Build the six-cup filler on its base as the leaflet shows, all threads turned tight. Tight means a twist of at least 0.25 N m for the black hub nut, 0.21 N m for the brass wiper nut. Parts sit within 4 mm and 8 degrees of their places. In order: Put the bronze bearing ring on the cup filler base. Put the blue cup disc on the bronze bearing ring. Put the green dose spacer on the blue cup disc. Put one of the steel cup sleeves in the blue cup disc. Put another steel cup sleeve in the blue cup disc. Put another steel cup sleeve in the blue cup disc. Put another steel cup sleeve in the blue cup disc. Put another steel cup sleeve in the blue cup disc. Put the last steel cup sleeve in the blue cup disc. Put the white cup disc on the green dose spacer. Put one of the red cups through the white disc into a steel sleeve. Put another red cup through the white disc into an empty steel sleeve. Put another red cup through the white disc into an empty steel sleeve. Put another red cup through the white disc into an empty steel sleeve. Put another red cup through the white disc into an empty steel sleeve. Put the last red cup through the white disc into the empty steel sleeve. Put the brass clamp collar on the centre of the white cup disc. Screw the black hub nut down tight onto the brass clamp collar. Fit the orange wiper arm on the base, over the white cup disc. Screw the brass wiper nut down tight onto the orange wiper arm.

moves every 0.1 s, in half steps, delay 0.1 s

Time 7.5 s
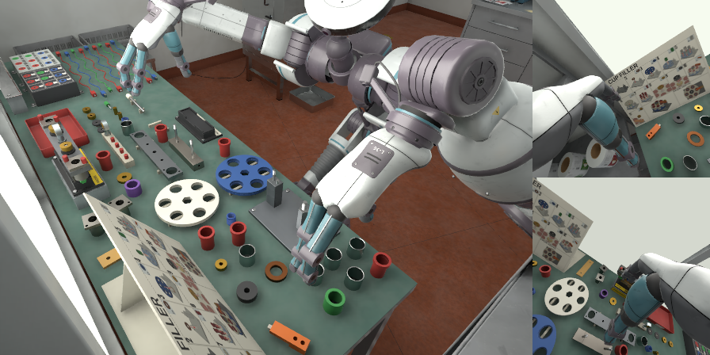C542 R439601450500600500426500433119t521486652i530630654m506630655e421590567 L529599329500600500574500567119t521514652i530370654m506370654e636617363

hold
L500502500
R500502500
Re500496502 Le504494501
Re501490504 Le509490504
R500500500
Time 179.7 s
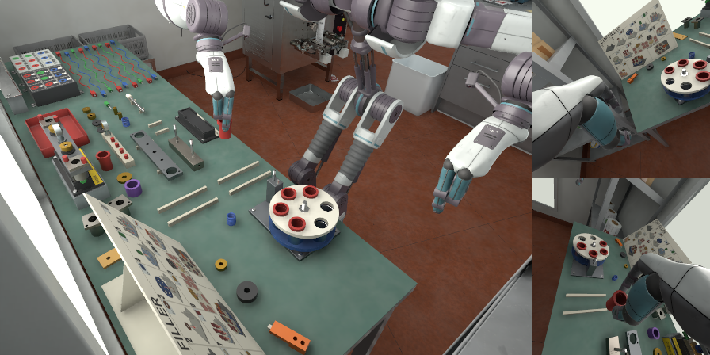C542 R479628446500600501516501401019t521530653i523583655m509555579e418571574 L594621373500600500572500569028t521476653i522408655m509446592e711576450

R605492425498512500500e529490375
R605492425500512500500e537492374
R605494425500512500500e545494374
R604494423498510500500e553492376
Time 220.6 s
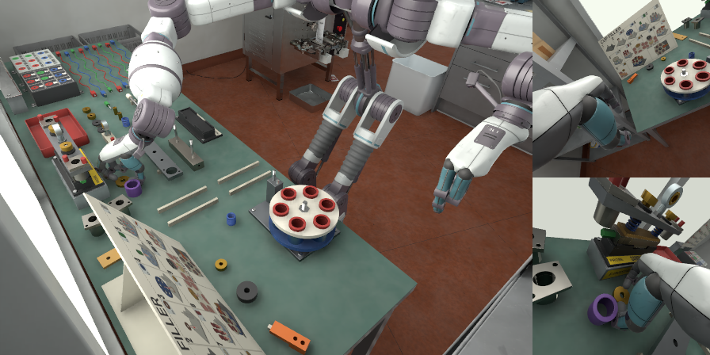C542 R402677439497600500402497518018t524531633i525585634m509554584e426595545 L594621374500600500572500569028t521476653i522408655m509446592e711576450

R498494500m500501497
R500492500
Rt501505498i501496499m500501498
Rt500503499i500498499
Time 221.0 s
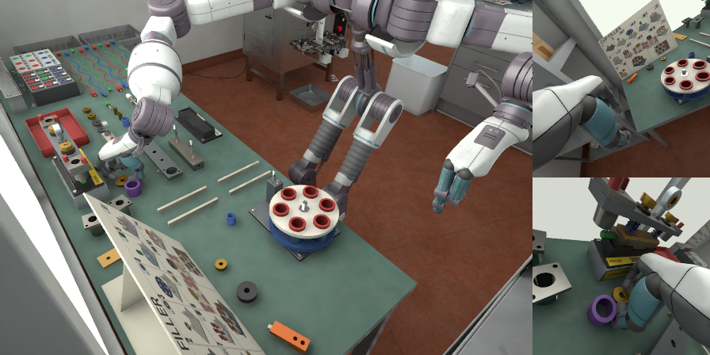C542 R402676439497600500402497517018t524532633i525585635m509555580e426594546 L594621373500600500572500569028t521476653i522408655m509446592e711576450

Rm500500501
Ri500497499
Rm500500502
R500496500
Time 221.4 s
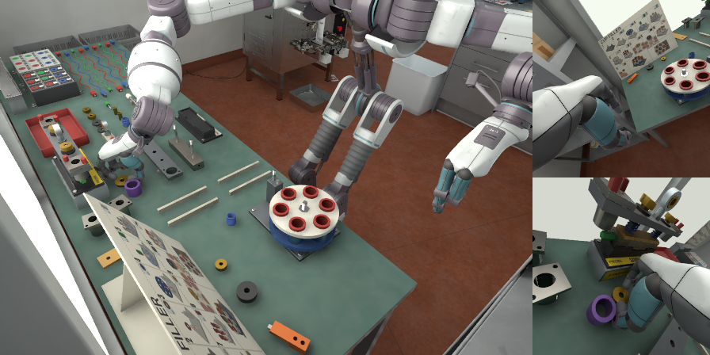C542 R402676439498600501402497517018t524532633i525586635m509555580e426594546 L594621373500600500572500569028t521476653i522408655m509446592e711576450

R500492500
Re500490498
hold
hold
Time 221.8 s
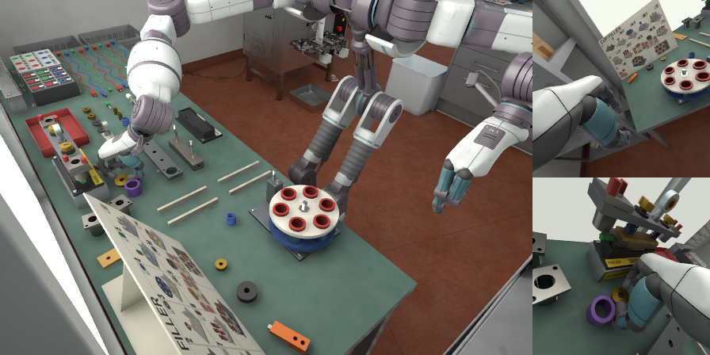C542 R402675439498600501401497517018t524532633i525585635m509555581e426593546 L594621373500600500572500569028t521476653i522408655m509446592e711576450

hold
R500504502
R499508506
R500510510
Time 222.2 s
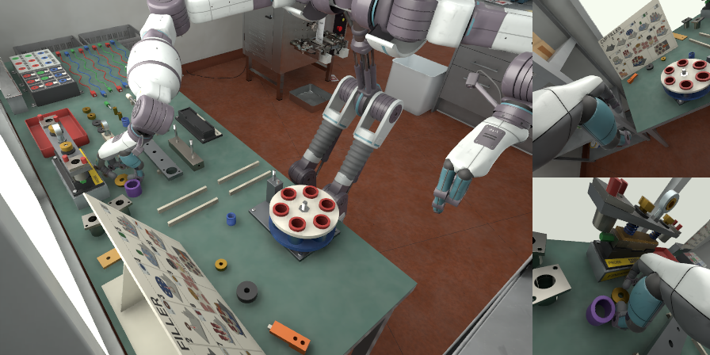C542 R402675439497600501401497517018t524532633i525585635m509555581e426593546 L594621373500600500572500569028t521476653i522408655m509446592e711576450

R502508510
R502506508
R502506508t501504499i500496499
Rm500500499
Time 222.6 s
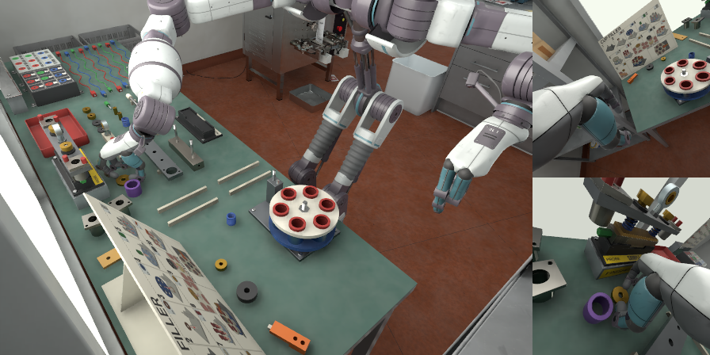C542 R402676441497600500402497517018t524532633i525585635m509555581e426594547 L594621374500600500572500569028t521476653i522408655m509446592e711576450

Rt501505498i501495499m500500498
Rt501506498
Rt501507498i501494498
Rt501506499i501495499
Rt500502500i500498500
R500506500t500499500i500501500
hold
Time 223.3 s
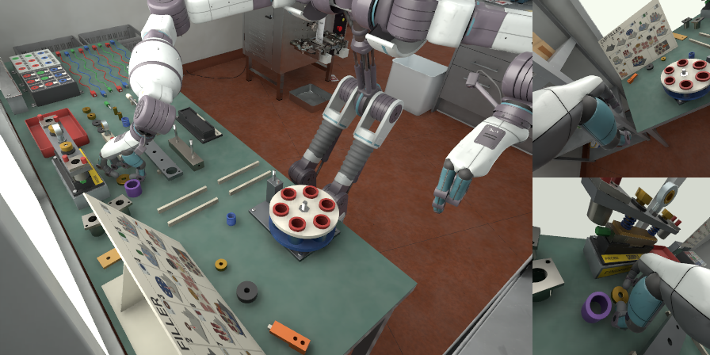C542 R402676442497600500402497517018t524532633i526585635m509555579e425594548 L594621374500600500572500569028t521476653i522408655m509446592e711576450

Rt500498500i500502500
Rt500498500
Rt500496501i499503500
Rt500493501i499507501m500499504
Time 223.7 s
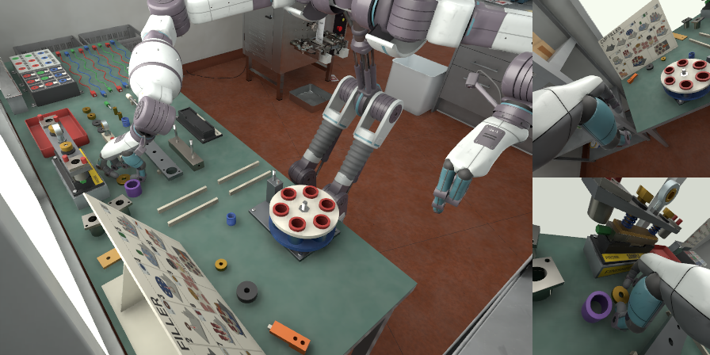C542 R402677442498600501402497517020t524530633i526587635m509555579e425594548 L594621373500600500572500569028t521476653i522408655m509446592e711576450

Rt500494500i499506501m500499508
Ri500503500m500498509
Rm500500508
Rm500500506
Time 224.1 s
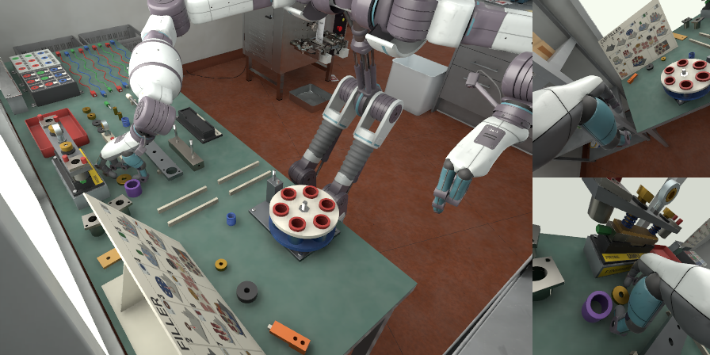C542 R402677442498600501402497517029t524524633i524593636m509554586e426594548 L594621373500600500572500569028t521476653i522408655m509446592e711576450

Rm500501504
hold
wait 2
R500502500
hold
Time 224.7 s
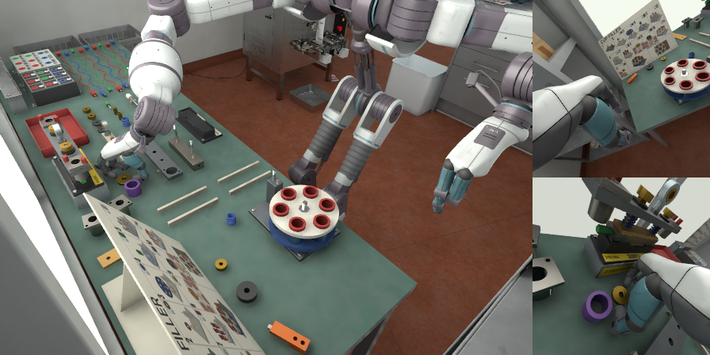C542 R402677442498600501401497517030t524523633i525592635m509554593e426594548 L594621373500600500572500569028t521476653i522408655m509446592e711576450

hold
hold
R501500496
R502500489
R500502492
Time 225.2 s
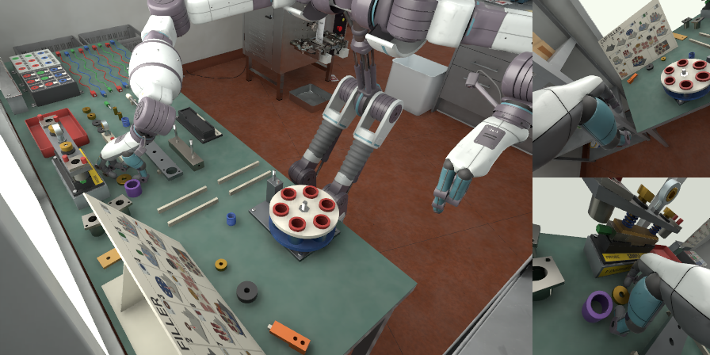C542 R402677442498600501402497517030t524523633i525592635m509554593e426594548 L594621374500600500572500569028t521476653i522408655m509446592e711576450

R499506496
hold
hold
hold
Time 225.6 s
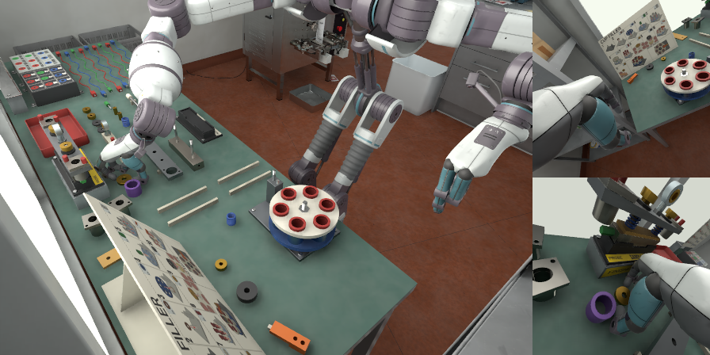C542 R402678440497600500402497517029t524524633i525592635m509554593e426595546 L594621374500600500572500569028t521476653i522408655m509446592e711576450

Rt500502500i500499500
Rt500505500i500495500
hold
Rt500505500i500495500
R500502502i501495500
Rt500503500
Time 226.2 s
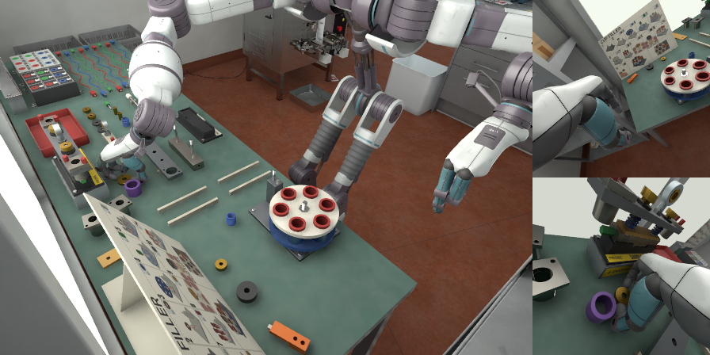C542 R402678440497600500402497517023t524528633i525588635m509554593e426595546 L594621374500600500572500569028t521476653i522408655m509446592e711576450

Rt500499500i500500501
Rt500500499i500499500m500500499
Rt500503499i500496499m500500496
Rt501506499i501494498
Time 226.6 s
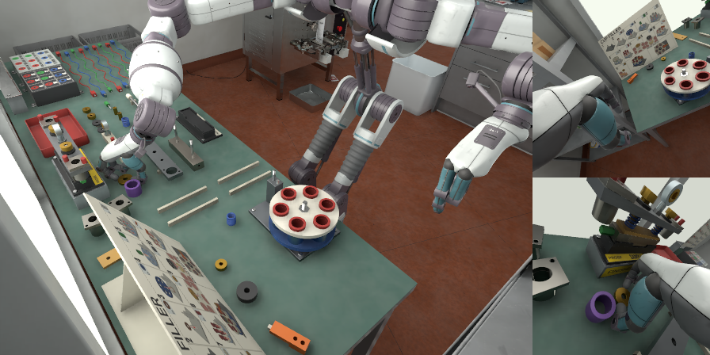C542 R402678440497600500401497517021t524529633i525586635m509555592e426595547 L594621374500600500572500569028t521476653i522408655m509446592e711576450

Rm500500496
Rt501507498i501493498m500500496
Rm500500496
Rm500500496
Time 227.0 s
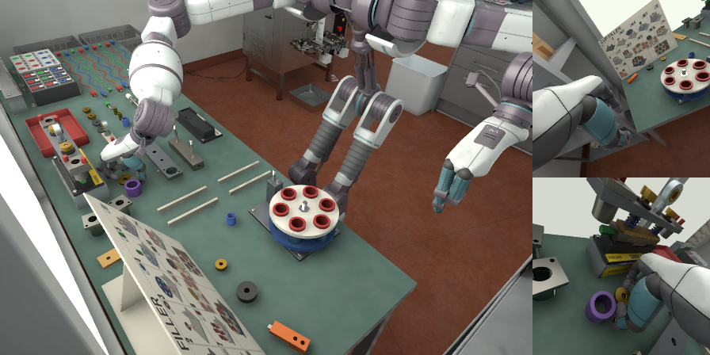C542 R402678441498600501401498517019t524530633i526585635m509555587e426595547 L594621374500600500572500569028t521476653i522408655m509446592e711576450

Rm500500496
hold
Rm500500496
hold
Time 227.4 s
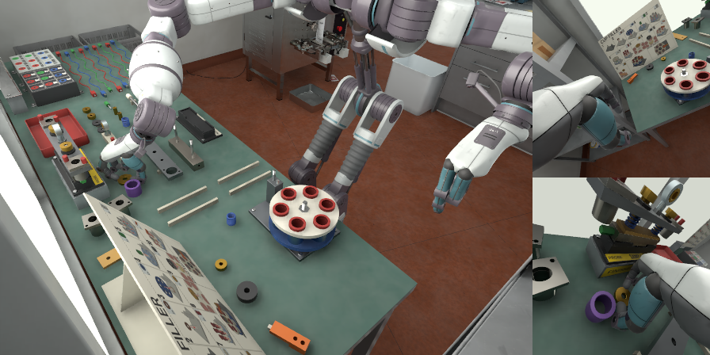C542 R402678440498600501401498517018t524531633i525585635m509555582e426595547 L594621374500600500572500569028t521476653i522408655m509446592e711576450

hold
Rt500506498m500501498
hold
hold
R500500500
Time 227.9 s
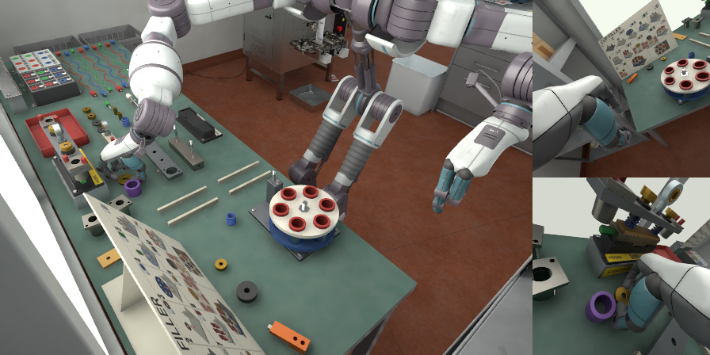C542 R402678440498600501401498517019t524531633i525585635m509556578e426595547 L594621374500600500572500569028t521476653i522408655m509446592e711576450

R500498500
R500496500
R500492500
R500490500
R500490500
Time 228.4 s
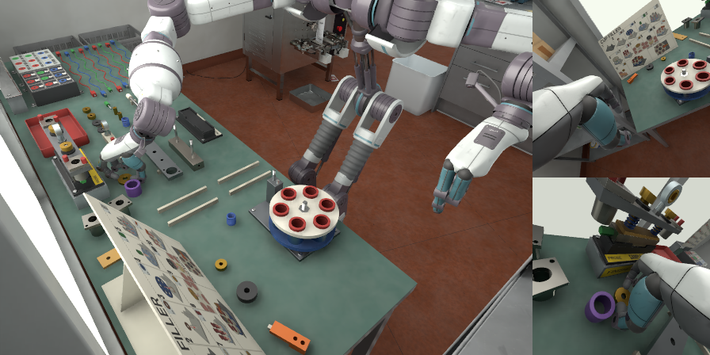C542 R402677441498600501401498517019t524531633i525584635m509556578e426595547 L594621373500600500572500569028t521476653i522408655m509446592e711576450

R500490498
hold
hold
hold
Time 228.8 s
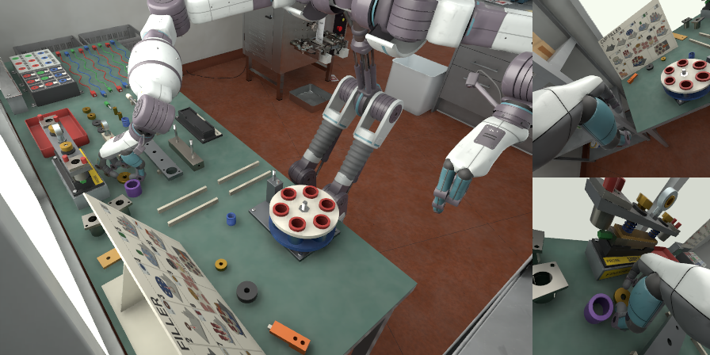C542 R402675440498600501401498517019t524531633i525584635m509556578e426594547 L594621373500600500572500569028t521476653i522408655m509446592e711576450

R500492502
R500484502
R500480500e498484498
R500478500e498482498
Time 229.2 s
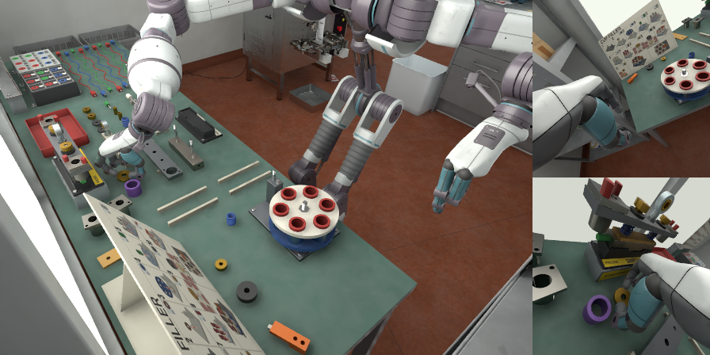C542 R402673441498600500401497517019t524531633i525584635m509556578e426593547 L594621373500600500572500569028t521476653i522408655m509446592e711576450

R502466500e497480503
R500450500e495474505
R498422500e493462506
R506406499e493454506
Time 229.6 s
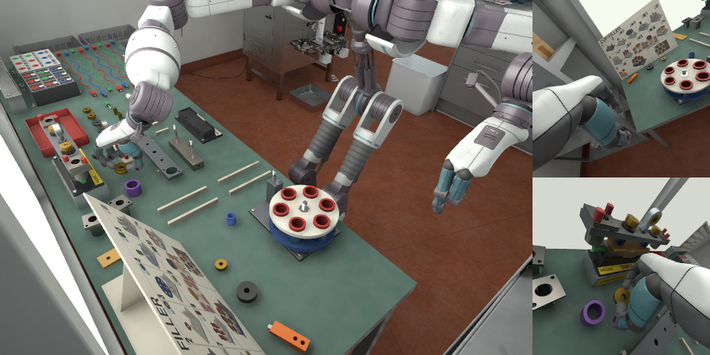C542 R402664440497600500401497517019t524531633i525584635m509556578e425588548 L594622373500600500572500569028t521476653i522408655m509446592e711576450

R540410487500492500500e498454498
R578428473500482500500e503464487
R607454463502476498500e508478472
R618480459502476498500e512490463
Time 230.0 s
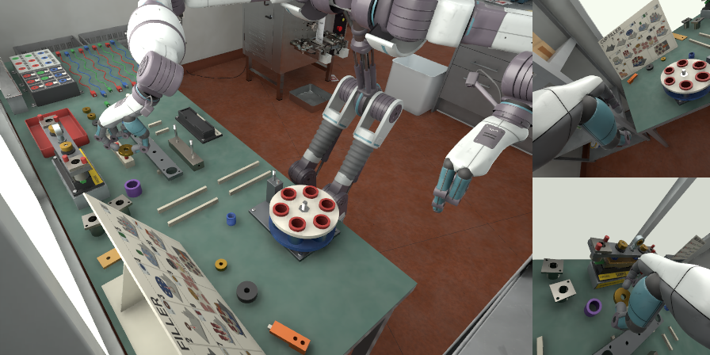C542 R414647437497600500400497508019t524531633i525584635m509556578e424579548 L594621374500600500572500569028t521476653i522408655m509446592e711576450

R621492456502476500500e518496451
R623494455500478500500e522498448
R626498457500478498500e524502448
R624498459500476498500e527500443
